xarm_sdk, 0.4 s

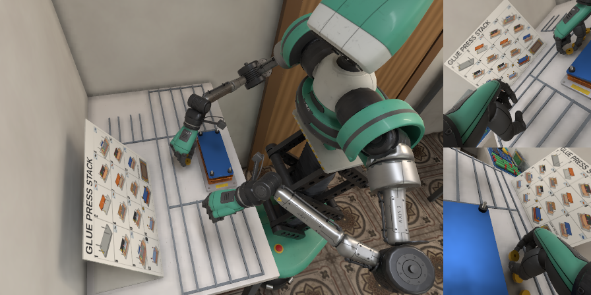R 482 -83 24, 0 0 -100, 71 71 0, 11, tips 15 28 124, 15 65 125, 7 44 65, -10 41 58, -21 40 53. L 433 190 121, -1 -1 -100, -95 32 1, 9, tips 18 -30 107, 18 -64 108, 7 -43 74, -10 -40 66, -21 -39 60. Base. Camera 585 576 948, -21 -59 -78, -97 25 6
right.set_servo_cartesian([482.4, -82.8, 23.7, 179.9, 0.0, 135.1])
right.set_gripper_position(98)
right.move_thumb(15.1, 28.4, 124.2)
right.move_index(15.4, 65.0, 125.3)
right.move_middle(6.5, 43.8, 64.8)
right.move_ring(-9.6, 41.0, 58.4)
right.move_little(-21.2, 40.5, 52.7)
left.set_servo_cartesian([433.1, 190.1, 120.5, 179.7, -0.5, -108.5])
left.set_gripper_position(77)
left.move_thumb(17.8, -29.8, 106.5)
left.move_index(18.2, -63.5, 108.1)
left.move_middle(6.6, -43.4, 74.2)
left.move_ring(-9.7, -40.1, 65.8)
left.move_little(-20.9, -39.0, 59.6)
base.move(0.0, 0.0, 0.0)

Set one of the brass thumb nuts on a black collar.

right.set_servo_cartesian([453.2, -38.7, 78.3, 179.9, 0.0, 135.0])
right.set_gripper_position(0)
right.move_thumb(15.4, 34.2, 123.0)
right.move_index(16.2, 59.0, 123.9)
right.move_middle(6.4, 43.8, 65.5)
right.move_ring(-10.2, 42.4, 58.1)
right.move_little(-20.9, 40.5, 52.6)
left.set_servo_cartesian([433.0, 190.2, 120.6, 179.7, -0.5, -108.5])
left.set_gripper_position(76)
left.move_thumb(17.7, -29.5, 106.7)
left.move_index(18.1, -63.6, 108.2)
left.move_middle(6.6, -43.4, 73.6)
left.move_ring(-9.7, -40.0, 65.7)
left.move_little(-20.6, -39.0, 59.7)
base.move(0.1, 0.0, 0.0)
